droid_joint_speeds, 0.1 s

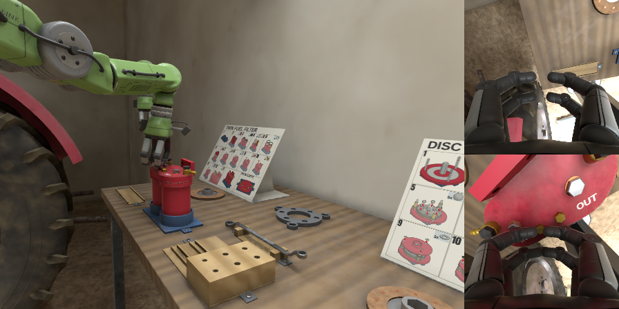R joints -31 -7 70 32 146 121 -65, 440 59 955, -11 8 -99, -57 -82 0, 7, tips 18 -13 131, 18 10 131, -18 6 129, -18 -6 129. L joints 30 17 48 43 52 -138 99, 528 458 1032, 0 0 -100, -24 -97 0, 15, tips 19 15 131, 18 -16 131, -18 -15 131, -18 16 131. Torso joints 842. Base. Camera 195 -734 1109, 54 83 -14, 84 -54 2

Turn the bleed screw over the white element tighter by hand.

[0.02, -0.03, -0.14, 0.26, 0.07, -0.05, 0.99, 1.00, 0.000, 0.000, 0.000, 0.000, -0.010, -0.005, 0.000, -0.013, -0.005, 0.000, 0.013, -0.005, 0.00, 0.00, 0.00, 0.00, 0.00, 0.00, 0.00, 0.88, 0.000, 0.000, 0.000, 0.000, 0.000, 0.000, 0.000, 0.000, 0.000, 0.000, 0.000, 0.000, 0.000, 0.000, 0.000, 0.00]
